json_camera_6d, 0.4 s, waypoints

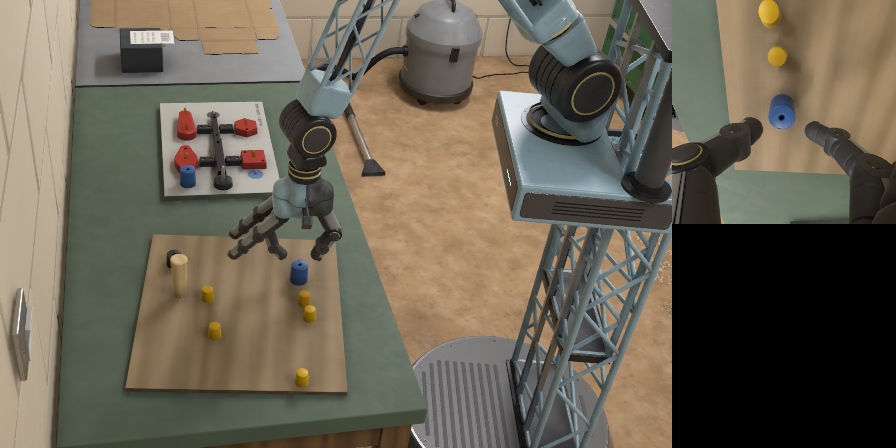R -71 50 1713, -8 79 61, -100 -3 -9, 44, tips 0 -35 176, 30 125 157, 0 33 178, -30 125 157. Base. Camera 2031, 9 -79 -61
{"arm": {"position": [-0.071, 0.050, 1.713], "rotation": [0.051, 0.615, -0.787, -0.996, -0.031, -0.088], "gripper": 0.044, "thumb": [0.000, -0.035, 0.176], "index": [0.030, 0.125, 0.157], "middle": [0.000, 0.033, 0.178], "ring": [-0.030, 0.125, 0.157]}, "base": [0.000, 0.000, 0.000]}

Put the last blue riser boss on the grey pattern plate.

{"arm": {"position": [-0.070, 0.058, 1.713], "rotation": [0.054, 0.611, -0.790, -0.996, -0.029, -0.090], "gripper": 0.044, "thumb": [0.000, -0.035, 0.176], "index": [0.030, 0.124, 0.157], "middle": [0.000, 0.033, 0.178], "ring": [-0.030, 0.125, 0.157]}, "base": [0.000, 0.000, 0.001]}
